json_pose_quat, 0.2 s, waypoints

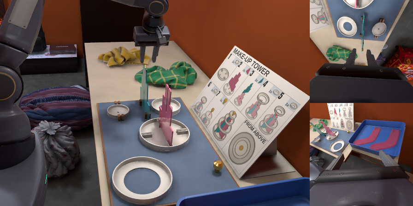R 354 -364 275, 66 54 -52, 58 -81 -11, 110. L 483 417 238, -3 36 -93, -100 -9 0, 32. Camera 348 -528 600, 15 86 -49, 99 -15 5
{"right": {"position": [0.354, -0.364, 0.275], "rotation": [0.195, -0.838, -0.240, -0.450], "gripper": 0.110}, "left": {"position": [0.483, 0.417, 0.238], "rotation": [0.123, -0.727, 0.662, 0.135], "gripper": 0.032}}

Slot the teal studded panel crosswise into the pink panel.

{"right": {"position": [0.354, -0.364, 0.274]}, "left": {"position": [0.483, 0.418, 0.210]}}
